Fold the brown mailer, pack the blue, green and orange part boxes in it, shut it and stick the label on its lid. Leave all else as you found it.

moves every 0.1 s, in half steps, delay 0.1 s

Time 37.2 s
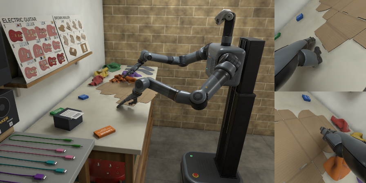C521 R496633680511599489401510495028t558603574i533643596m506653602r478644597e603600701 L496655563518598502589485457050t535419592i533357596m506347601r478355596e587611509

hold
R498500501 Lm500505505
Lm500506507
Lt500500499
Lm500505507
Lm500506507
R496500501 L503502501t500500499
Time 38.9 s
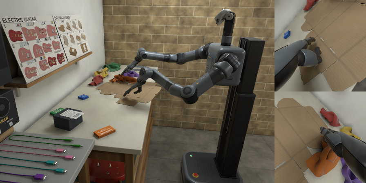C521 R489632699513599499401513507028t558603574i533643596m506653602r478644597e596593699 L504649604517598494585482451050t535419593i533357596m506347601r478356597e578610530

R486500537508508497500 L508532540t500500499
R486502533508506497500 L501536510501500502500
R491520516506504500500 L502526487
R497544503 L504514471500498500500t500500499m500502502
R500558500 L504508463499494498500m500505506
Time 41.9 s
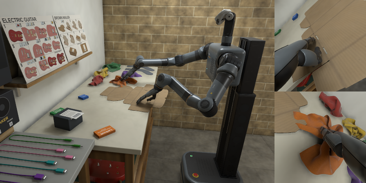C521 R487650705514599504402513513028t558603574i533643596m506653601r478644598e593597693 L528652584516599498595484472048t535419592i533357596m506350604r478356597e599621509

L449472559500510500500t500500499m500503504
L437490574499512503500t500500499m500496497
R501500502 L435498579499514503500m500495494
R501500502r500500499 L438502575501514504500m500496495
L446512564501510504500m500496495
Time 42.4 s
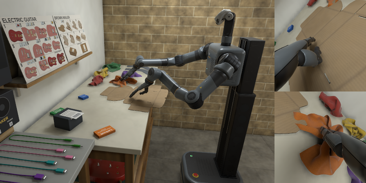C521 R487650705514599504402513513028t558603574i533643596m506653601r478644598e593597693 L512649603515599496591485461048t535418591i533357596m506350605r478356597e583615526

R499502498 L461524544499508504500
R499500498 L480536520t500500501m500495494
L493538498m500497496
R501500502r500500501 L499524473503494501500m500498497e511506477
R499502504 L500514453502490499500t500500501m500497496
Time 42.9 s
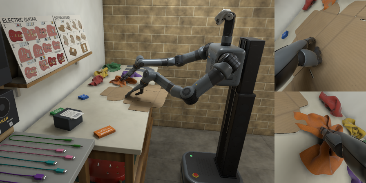C521 R487650706514599504402513513028t558603574i533643596m506653601r478644596e593597693 L506656607512599496590488459052t535419592i533357596m506343596r478356596e581614531

R497502503 L499510445499490498500m500496494r500500501
R495500504 L499508443499490496500m500496493r500503504
R497500503 L499506443499490496500r501504506
R499500504 L501506444499490496500t500500499i500501501m500502503r501505507
R498500505 L501506444499490496500i500501502m500502504r501506507
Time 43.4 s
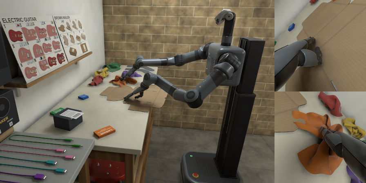C521 R486650707514599504402514513028t558603574i533643596m506653601r478644597e592597693 L506656594511599497593488466053t535419592i533357596m506341594r478355596e585616521

L499506449499490496500t500500498i500502502m500502503r500504504
R498500501 L499508468i500501501m500502503r500500499
L501508485m500504506r500497496
Li500499499m500505507r500498497
Li500499499m500505506r500500499
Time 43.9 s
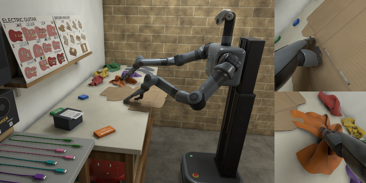C521 R486650707514599504402514513028t558603574i533643596m506653601r478644597e592596693 L506656588511599498594488469052t535418590i533357597m506342596r478354595e587616518

Lt500500501m500504505r500501501
Lm500502503r500501502
R499502498 Lm500498497
Lt500500501m500496494
Lm500497495r500502501
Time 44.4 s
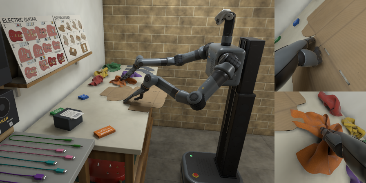C521 R486650707514599504402514513028t558603574i533643596m506653601r478644597e592596693 L506656587511599498594488469053t535419591i533357596m506342595r478354596e587616518

Li500501501m500497495
Li500502502r500502502
L501504497i500503503m500498497r500504505
L504482511499504496500t500500499m500499499r501505507
L508454533498512494500i500503504m500502503
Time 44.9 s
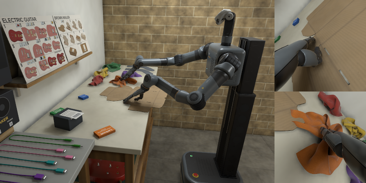C521 R486650707514599504402514513028t558603574i533643596m506653601r478644597e592596693 L506655588512599497594487468053t535419592i533358597m506340591r478357598e586616518

L512452562499522496500t500500498i500501501m500505507
L518474585499532496500i500499499m500506508r500498498
R501500502 L520490597499536496500m500505506r500497496
R501500502 L517492600499538496500i500498498m500503504
L518492598499538496500t500500502
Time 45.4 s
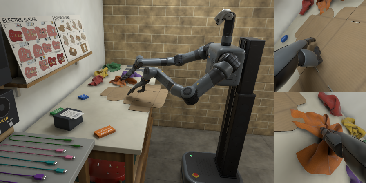C521 R486650707514599504402514513028t558603574i533643596m506653601r478644597e592596693 L511648611515599491580483442050t535419590i533358597m506346601r478357598e578611531

R499500498 L519492595501536496500r500499499
L519492595501536496500t500500502r500499499
R500500500 L518492598499536498500
L518490598499536498500t500500501
L520492597501536497500
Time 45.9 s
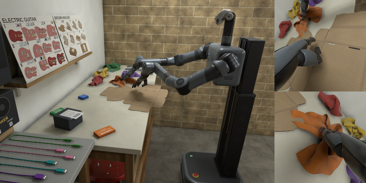C521 R486650707514599504402514513028t558603574i533643596m506653601r478644597e592596693 L516646638514598485554479418050t535419592i533357597m506347602r478356597e572602552

L520506597501528497500t500500499
L522526592500514500500t500500499e507464585
L517540566501506502500t500500499e508472557
L506546530t500500499e504488524
L497534497e497500497
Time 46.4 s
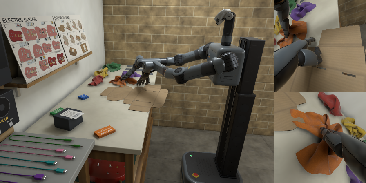C521 R486651708514599504402514513028t558603574i533643596m506653601r478644597e592596692 L520653658513598482541478411050t535419591i533357597m506346601r478356597e573594570

L493512479502498499500e491502476
L490508465499496498500m500502502r500501501e488506466
L488506455497492499500t500500501r500502502e489510457
L486506448497490497500m500503503r500503503
L485506446499490496500m500506506r500503504
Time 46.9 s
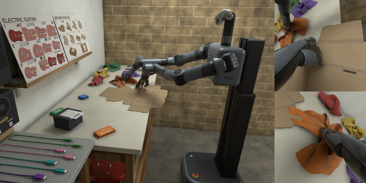C521 R486650708514599504402514513028t558603574i533643596m506653601r478644597e592596692 L518654650513598484544480412051t535419592i533357597m506344598r478355596e570596561

L485506446497488497500m500509509r500504505
L485506446497488497500m500510511
L485506446497490497500m500507508
L485508446497490497500m500505506r500501501
L490508459495490498500r500499499e503512478
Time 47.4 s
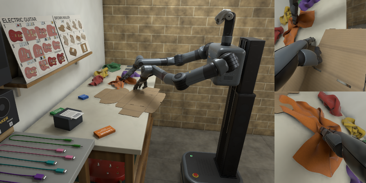C521 R486650707514599504402514513028t558603574i533643596m506653601r478644597e592596692 L514653637513598487551482416049t535419592i533357597m506348603r478358599e570599549

L496508478m500504505r500498496e503508497
Lm500504505r500496495
Lm500503505
L498508494m500503504r500499500
R503476490499494503500 L485490488497496497500m500502503r500502502
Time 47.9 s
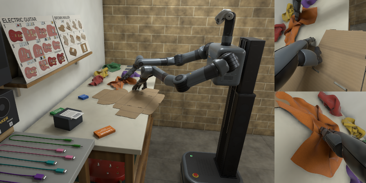C521 R486650707514599504402514513028t558603574i533643596m506653601r478644597e592596692 L514653635513598487552482417050t535419592i533357597m506347602r478353594e570600548

R510442480496486506500 L468468482499494498500m500495494
R508448452498488505500 L445468471501490502500m500495494r500501501
R498480418499496503500 L429486462502488506500m500495494
R490506395e488512479 L417502451505486507500m500498497
R484512391 L412508451505488509500m500501500
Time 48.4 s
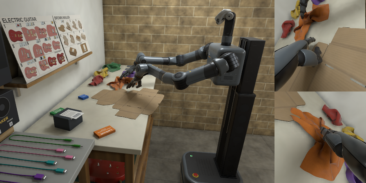C521 R486642691510599503401510506028t558603574i533643596m506653601r478644597e595598694 L498649627512599490560485421051t535419592i533357597m506344598r478355596e568596548

R486524403 L426514461505490507500
R491538421 L450524473504492505500m500498498
R496544453 L471534485502496506500
R500544483 L490540495
R502532506 L501530502m500498498
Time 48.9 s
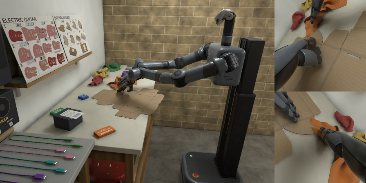C521 R484652673511599503401511506028t558603574i533643596m506653601r478644597e592602686 L485656620508599493565490425051t535419592i533357597m506344598r478355597e568594553

R502512523 L503516501m500498497
R501506532 Lm500498497r500502501
R500506534 Lm500500499r500503503
R499506532m500498502 Lt500500499m500503503r500504504
R501504532m500498503 Li500502501m500506507r501505506
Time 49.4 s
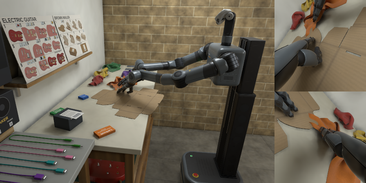C521 R484653680510599503401510505029t558603574i533643596m506655599r478644597e593602688 L485657620506600494565492425053t535419592i533357596m506342594r478355596e568595553

R500504536m500497504 Lm500511513r501505506
R500504540 Lt500500499i500502501m500509511r501505506
R500502540m500496505 L502510495r501505506
R500504542 Li500499500m500507509r500503504
R499504545m500496504 Lt500500501i500499500r500501502
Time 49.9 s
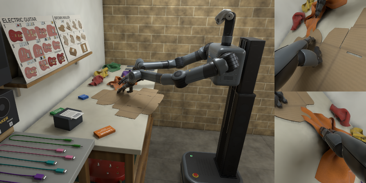C521 R484653690509599504401509505029t558603574i533643596m506654601r478644597e593601690 L485657621505600495565493424050t535418590i533359597m506345598r478357599e568595553

R499504545m500496504 Li500499500r500500501
R500506547i500499500 Lt500500502m500511512r500498498
R501506544 Lm500510511r500496494
R501506532r500500499
R500506517 L502512495495498493500m500509510r499496494
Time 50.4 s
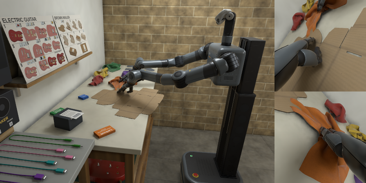C521 R484653700509600503401509505028t558603574i533642596m506653601r478644597e593599692 L485657621505600495565493424051t535419592i533358597m506345599r478355597e568595552

Lm500509509r499496494
R499506503 Lm500508509r500496495
Lt500500499r500497496
Rm500497504 Lm500511512r500499498
Rr500500501 Lt500500499r500501502
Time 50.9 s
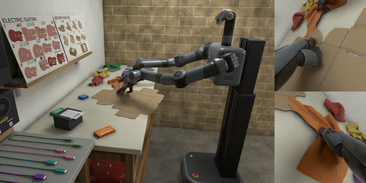C521 R484653701509600504401509505028t558603574i533642596m506653601r478644596e593599692 L485657621506600495565493424051t535418592i533358597m506344598r478352593e568595553

R497492499 Lt500500499r500503504
R491456493499502498500 Lm500512512
R477432476499502504500m500497503e489476506
R455446450498500513500m500501499 Lm500512512
R442470432498500518500m500503497
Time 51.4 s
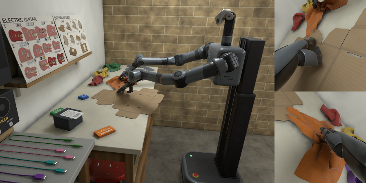C521 R479642696504600503400504506027t558603574i533642596m506650605r478644597e591595692 L485656621505600495565493424050t535418591i533358597m506346600r478355597e568595552

R435480426499500520500 Lt500500501
R433482426499500522500m500501498 L504512494m500511511
R435484426497500522500 Lm500510511
R445486437499498520500 Lt500500501m500510510
R471492466m500499500
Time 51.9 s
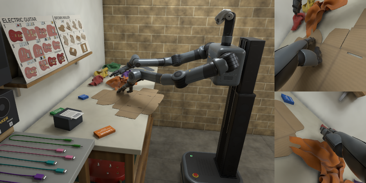C521 R462637676486599501401486505027t558603574i533642596m506650605r478644597e582594678 L485656621505600495565493424050t535418592i533358597m506346600r478355597e568595552

Rm500499500 Lm500511511
Rm500499500 Lm500510511
Rm500505494 Lm500509510
Lt500500499
Lm500511511
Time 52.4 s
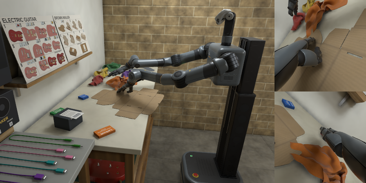C521 R461636675484599501401484505026t558603574i533642596m506649607r478644597e582594677 L485656621505600495565493425050t535418592i533358597m506346600r478355597e568595552

R496504501
hold
Lm500512512
Rm500499500
Rm500503496
hold
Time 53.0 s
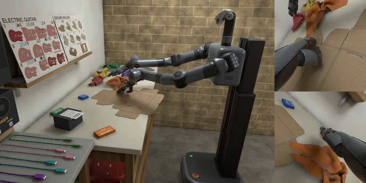C521 R461637675484599501401484505026t558603574i533642596m506648607r478644597e582594677 L485656621505600496565493424050t535418591i533358597m506347601r478355597e568595552

Rt507496502i500497504m500504495
Rt522473517i499492510m500494505r500496504
Rt518443535i497477520m500478513r501487512
Rt489417546i496469523m500465516r502479516
Rt443409534i497476516m500466511r503474517
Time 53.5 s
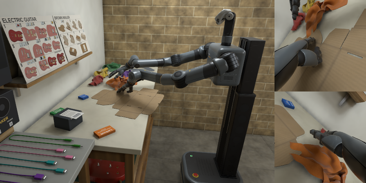C521 R461637675484599501401484505055t577553606i531622615m506627621r479632608e582594677 L485656621505600496565493424050t535418591i533358597m506347601r478355597e568595552

Rt446436517i498484509m500480504
Rt461467501r502485507
Rt485486497r501490504
Rt492493498
hold
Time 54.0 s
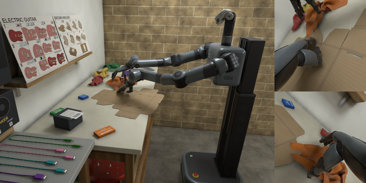C521 R461637675484599501401484505096t519488622i529605624m506608625r482608621e582594677 L485656621505600496565493424050t535418591i533358597m506347601r478355597e568595552

hold
R496510499t499503501i500497501m500496500r500496500
R495516498t499509502i499491501m500491500r501491500
R494518496t500514502i499489501m500488500r501489500
R493518498499500498500t500510501i499493500m500495500r501493500
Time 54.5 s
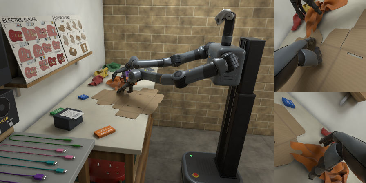C521 R460639675484599501401484505086t517495624i528596626m506599625r483599621e581594675 L485656621505600496565493424050t535418591i533358597m506347601r478355597e568595552

R494518500t500508501i500497500m500497500r501494500
R495518498t500499500i500501500m500498500r500499500
R495518498t500503500i500499500m500498500r500497500
R493516498t500518500i499491500m500495500
R496510499t500500499i500501500m500499500
